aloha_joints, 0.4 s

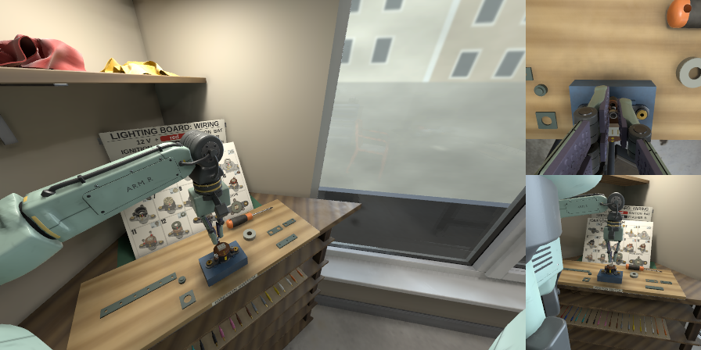R joints -48 111 69 114 -118 -99 -78, 608 -103 115, 0 0 -100, 10 -99 0, 8. Torso joints 585. Base. Camera 236 -44 483, 77 -43 -47, -48 -87 0
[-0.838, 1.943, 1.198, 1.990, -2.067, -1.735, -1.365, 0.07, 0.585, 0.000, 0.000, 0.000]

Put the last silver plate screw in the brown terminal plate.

[-0.816, 1.924, 1.223, 1.936, -2.105, -1.766, -1.338, 0.05, 0.585, 0.000, 0.000, 0.000]
